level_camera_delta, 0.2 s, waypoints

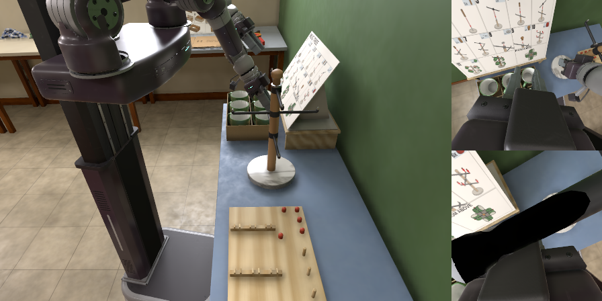R 141 481 931, 53 82 -19, -33 -1 -94, 12. L 114 334 1135, 63 71 -33, -46 -1 -89, 26. Base. Camera 686, -2 58 81, 100 4 0

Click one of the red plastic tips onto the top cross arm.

R500501498500500500488 L500500500500500500500 B500500500
